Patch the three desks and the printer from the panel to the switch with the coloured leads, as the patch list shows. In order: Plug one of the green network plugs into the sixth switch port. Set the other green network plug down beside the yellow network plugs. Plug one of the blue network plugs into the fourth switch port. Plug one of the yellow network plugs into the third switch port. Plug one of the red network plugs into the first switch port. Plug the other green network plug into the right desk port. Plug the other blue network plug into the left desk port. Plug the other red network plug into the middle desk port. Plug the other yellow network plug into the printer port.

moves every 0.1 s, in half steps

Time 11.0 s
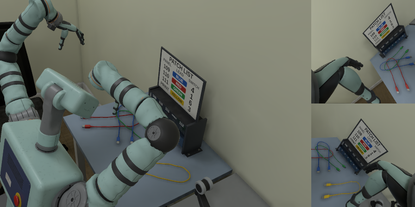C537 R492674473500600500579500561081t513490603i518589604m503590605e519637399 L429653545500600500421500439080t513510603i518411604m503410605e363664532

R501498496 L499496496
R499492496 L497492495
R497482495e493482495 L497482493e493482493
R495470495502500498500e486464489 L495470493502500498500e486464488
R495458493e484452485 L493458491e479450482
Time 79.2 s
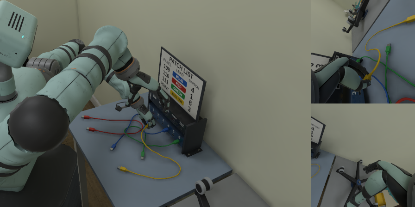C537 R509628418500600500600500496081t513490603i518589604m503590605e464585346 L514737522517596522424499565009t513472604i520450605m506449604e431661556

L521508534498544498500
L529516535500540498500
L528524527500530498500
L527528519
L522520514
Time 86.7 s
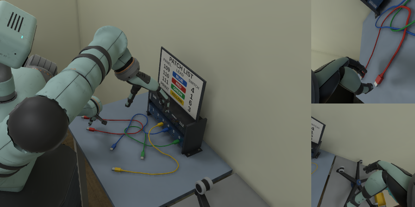C537 R509628418500600500600500496081t513490603i518589604m503590605e464585347 L448745531468595506480500402030t513482604i520440605m505439605e383712506

L499512496500494502500
hold
L498498498500500500500
hold
L498500498
L500510500
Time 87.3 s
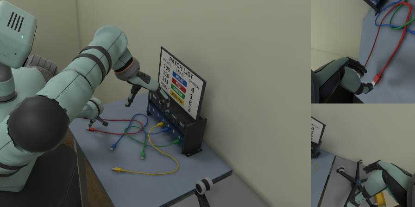C537 R509628418500600500600500496081t513490603i518589604m503590605e464585347 L448746531467594506482500402030t513482604i520440605m505439605e383713504

L500522500500498500500
L500532500
L500536500e499492520
L498530498e501492520
L498518498
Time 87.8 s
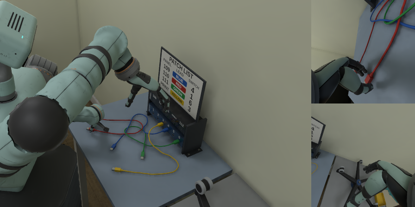C537 R509628418500600500600500496081t513490603i518589604m503590605e464585347 L448754531467594506483500401030t513482604i520440605m505439605e384712508

L498506500
hold
Li501499500
hold
Lt500496500i501504500m500503500
Li500505500m500504500
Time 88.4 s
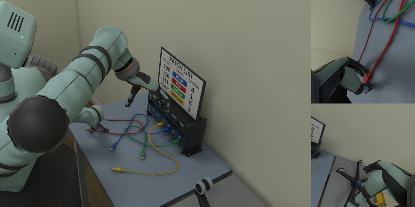C537 R509628418500600500600500496081t513490603i518589604m503590605e464585347 L448756532467594506483500402027t513480604i520441605m505441605e383711509

Lt500496500m500504500
Lt500496500i500506500m500504500
Li500505500m500504500
Lt500497500i500505500m500504500
L498500498t499497500i500506500m500504500
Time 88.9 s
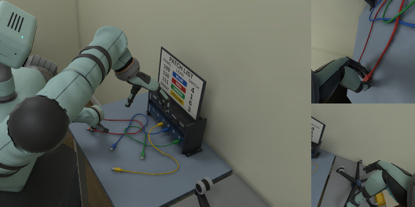C537 R509628418500600500600500496081t513490603i518589604m503590605e464585347 L448756532467594506483500402016t513476604i520447606m505446605e383711509

Lt499496500i500506500m500504500
Li500506499m500504500
Lt500501500i500502499m500502500
Lt501494498i499504498m500502499
Lt502486496i499507498m500504498
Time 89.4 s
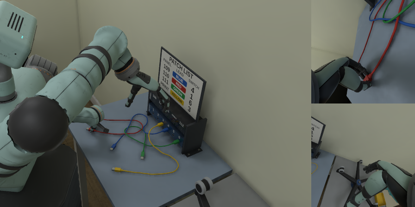C537 R509628418500600500600500496081t513490603i518589604m503590605e464585347 L448756532467594506483500402012t512475604i520451605m505450605e383711509

Lt503479493i498510497m500507497
Lt502481493m500507496
L498494498t502481493i498511496m499508496
L498478500
L504460503500506500500t502486495i499510496m499507497
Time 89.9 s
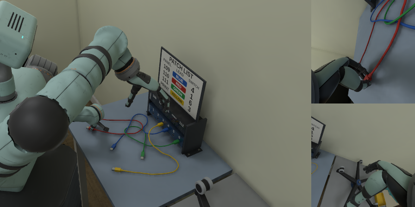C537 R509628418500600500600500496081t513490603i518589604m503590605e464585347 L448753532467594506482500402010t513473604i520451606m505450605e383712508

L515448509500522500500t502487496i499508497m500506498
L528446515502536500500e500472561
L535458520500548500500
L538472525500554500500
L538480525500554500500t502484495i498509497m499507497
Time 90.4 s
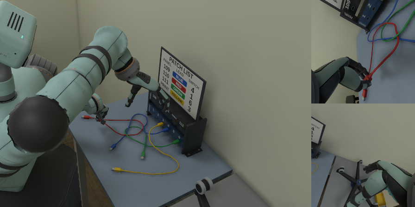C537 R509628418500600500600500496081t513490603i518589604m503590605e464585347 L457743537472594519445500416010t513473604i520451606m505450605e384702525

L539482523500554498500t502482494i498510497e508412597
L541480523498556498500t503481493i498510496m499508496
L539480521498556500500
L539482519500556498500
L542484517500556498500
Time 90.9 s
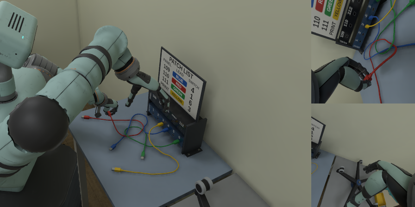C537 R509628418500600500600500496081t513490603i518589604m503590605e464585346 L469739544485594530411500455009t513473604i521451605m505450605e388679546

L542486515498556498500e527414543
L542486513498556498500
L541488511498556500500
L541490509498556500500
L544490505500558498500
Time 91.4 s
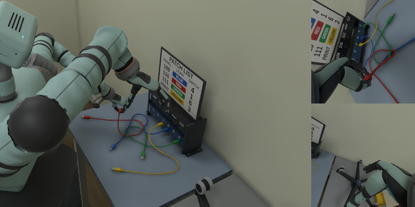C537 R509628418500600500600500496081t513490603i518589604m503590605e464585346 L481737547502594533400499507009t513473604i521451605m505450605e397658555

L544492503500556498500
L542494501498556500500
L545494497498556500500
L541496497498552498500
L539496496498548498500
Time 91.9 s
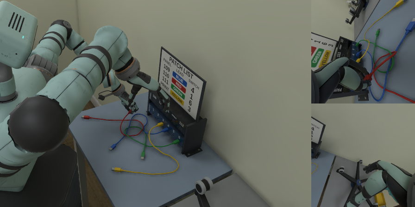C537 R509628418500600500600500496081t513490603i518589604m503590605e464585346 L494737546518594528416500555009t513473604i521451605m505450605e416643558

L535496498500542500500
L530494503500536500500
L526496502500532500500
L530506503500534500500t502484494i498509497m500506497
L537520506500534500500t502482493i497510496m500507497
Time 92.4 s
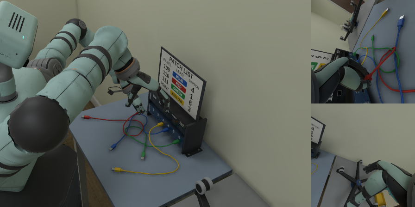C537 R509628418500600500600500496081t513490603i518589604m503590605e464585346 L504738547527594520440501580010t513473604i521451606m505450605e431640556

L539528510500526502500t502484494i498509497
L534530514t502482494i498511497
L526522512t502481493i498511496m500508497
L515508507
L506500503t502484494i498510496m500507497
